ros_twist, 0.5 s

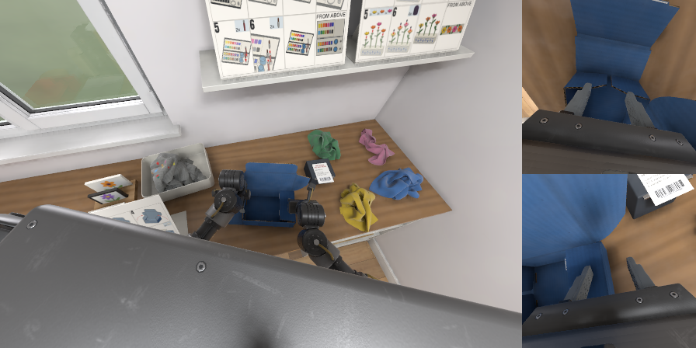R 445 -82 97, 57 10 -82, 16 -99 -1, 62. L 396 153 78, 3 -10 -99, 100 10 2, 61. Base. Head 12 58. Camera 114 13 807, 52 11 -85, 21 -98 0

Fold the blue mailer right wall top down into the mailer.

right_twist: {linear: {x: -0.005, y: 0.027, z: -0.075}, angular: {x: 0.00, y: -0.05, z: 0.00}}
right_gripper: {position: 0.026}
left_twist: {linear: {x: -0.001, y: 0.004, z: 0.000}, angular: {x: 0.00, y: 0.00, z: 0.00}}
left_gripper: {position: 0.062}
cmd_vel: {linear: {x: 0.000, y: 0.000}, angular: {z: 0.000}}
head: {pan: 0.00, tilt: 0.00}
